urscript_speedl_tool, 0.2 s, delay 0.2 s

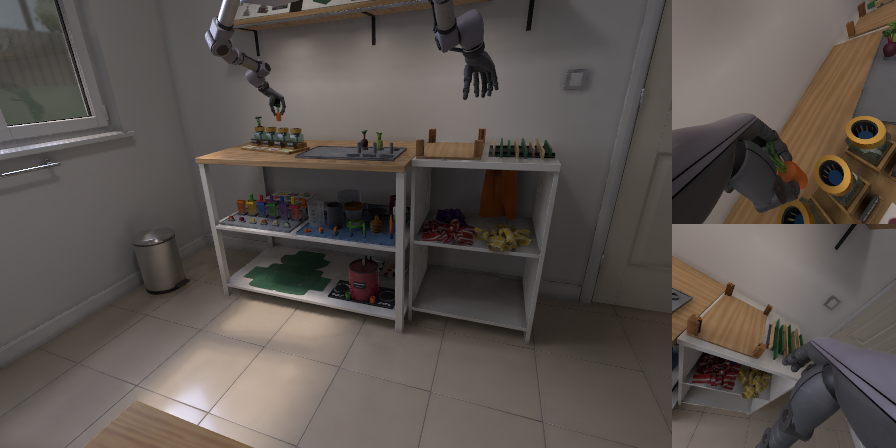R 456 75 1282, 0 100 0, 68 0 73, 96, tips 15 -12 123, 26 105 124, 5 106 125, -16 106 122, -40 102 103. L -325 156 2059, 0 100 0, -82 0 -57, 24, tips 16 -26 124, 22 -65 125, 5 -64 125, -12 -41 59, -28 -39 53. Base. Camera 1206, -2 37 93, 100 6 0

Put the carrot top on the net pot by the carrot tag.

speedl(in_tool([0.000, 0.000, 0.000, 0.00, 0.00, 0.00]), a=5) # right
rq_move(0) # right
set_thumb([0.000, 0.000, 0.000]) # right
set_index([0.000, 0.000, 0.000]) # right
set_middle([0.000, 0.000, 0.000]) # right
set_ring([0.000, 0.000, 0.000]) # right
set_little([0.000, 0.000, 0.000]) # right
speedl(in_tool([-0.063, 0.034, 0.043, -0.01, 0.02, -0.04]), a=5) # left
rq_move(231) # left
set_thumb([0.000, 0.000, 0.000]) # left
set_index([0.000, 0.000, 0.000]) # left
set_middle([0.000, 0.000, 0.000]) # left
set_ring([0.000, 0.000, 0.000]) # left
set_little([0.000, 0.000, 0.000]) # left
set_base([0.000, 0.000, 0.00])
